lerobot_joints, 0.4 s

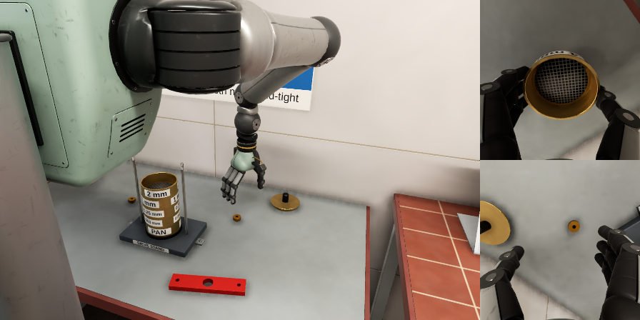R joints 90 23 -125 86 -54 2 9, 541 -154 103, 0 1 -100, -82 57 1, 109, tips 0 -64 145, 23 62 147, 0 63 147, -23 62 147. L joints 86 57 -123 79 -54 4 -32, 507 474 88, -1 1 -100, 83 56 0, 96, tips 0 59 145, 23 -50 147, 0 -55 146, -23 -50 147. Torso joints 861. Base. Camera -329 -433 650, 85 29 -43, 33 -94 1
{"right_j1.pos": 89.8, "right_j2.pos": 22.7, "right_j3.pos": -125.4, "right_j4.pos": 86.1, "right_j5.pos": -54.0, "right_j6.pos": 2.3, "right_j7.pos": 8.8, "right_grip.pos": 86, "right_thumb_x.pos": 0.0, "right_thumb_y.pos": -64.2, "right_thumb_z.pos": 144.6, "right_index_x.pos": 23.0, "right_index_y.pos": 62.1, "right_index_z.pos": 147.0, "right_middle_x.pos": 0.0, "right_middle_y.pos": 62.5, "right_middle_z.pos": 146.6, "right_ring_x.pos": -23.0, "right_ring_y.pos": 62.1, "right_ring_z.pos": 147.0, "left_j1.pos": 86.2, "left_j2.pos": 57.2, "left_j3.pos": -123.4, "left_j4.pos": 78.7, "left_j5.pos": -54.2, "left_j6.pos": 4.3, "left_j7.pos": -32.2, "left_grip.pos": 76, "left_thumb_x.pos": 0.0, "left_thumb_y.pos": 59.1, "left_thumb_z.pos": 145.0, "left_index_x.pos": 23.0, "left_index_y.pos": -50.1, "left_index_z.pos": 146.7, "left_middle_x.pos": 0.0, "left_middle_y.pos": -54.6, "left_middle_z.pos": 146.4, "left_ring_x.pos": -23.0, "left_ring_y.pos": -49.6, "left_ring_z.pos": 146.6, "t1.pos": 861.0, "forward.pos": 0.0, "left.pos": 0.0, "turn_left.pos": 0.0}

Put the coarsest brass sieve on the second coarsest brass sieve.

{"right_j1.pos": 89.8, "right_j2.pos": 22.7, "right_j3.pos": -125.4, "right_j4.pos": 86.0, "right_j5.pos": -54.0, "right_j6.pos": 2.3, "right_j7.pos": 8.8, "right_grip.pos": 86, "right_thumb_x.pos": 0.0, "right_thumb_y.pos": -64.0, "right_thumb_z.pos": 144.7, "right_index_x.pos": 23.0, "right_index_y.pos": 61.6, "right_index_z.pos": 146.8, "right_middle_x.pos": 0.0, "right_middle_y.pos": 62.4, "right_middle_z.pos": 146.7, "right_ring_x.pos": -23.0, "right_ring_y.pos": 62.1, "right_ring_z.pos": 146.9, "left_j1.pos": 97.9, "left_j2.pos": 63.2, "left_j3.pos": -119.2, "left_j4.pos": 89.7, "left_j5.pos": -68.7, "left_j6.pos": 3.1, "left_j7.pos": -29.4, "left_grip.pos": 64, "left_thumb_x.pos": 0.0, "left_thumb_y.pos": 29.0, "left_thumb_z.pos": 144.3, "left_index_x.pos": 23.0, "left_index_y.pos": -33.7, "left_index_z.pos": 146.0, "left_middle_x.pos": 0.0, "left_middle_y.pos": -35.1, "left_middle_z.pos": 146.3, "left_ring_x.pos": -23.0, "left_ring_y.pos": -33.2, "left_ring_z.pos": 145.8, "t1.pos": 860.9, "forward.pos": 0.1, "left.pos": -0.1, "turn_left.pos": 0.0}
